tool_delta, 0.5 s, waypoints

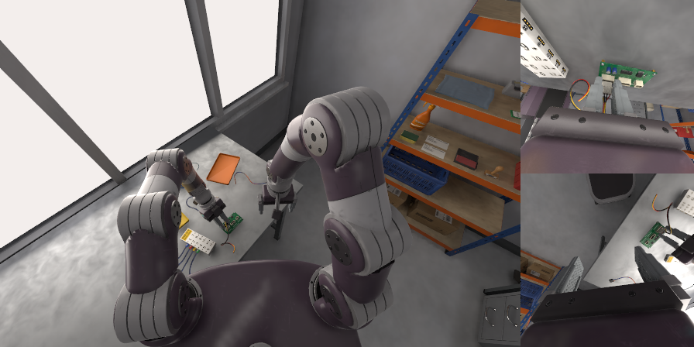R 56 642 328, 0 100 0, -100 0 -7, 94. L -160 851 359, 41 85 -32, 63 -1 78, 20. Base. Camera 1713, 0 80 60, 100 0 0

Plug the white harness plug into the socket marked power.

R500500500 L501501504500501500480 B500500500
